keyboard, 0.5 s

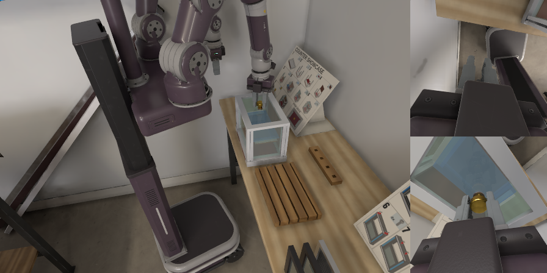R 157 588 887, 0 100 0, -88 0 47, 28. L -9 550 1151, 0 100 0, 11 0 -99, 16. Base. Camera 813, -7 64 77, 99 12 0

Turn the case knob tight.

R> q54 z15
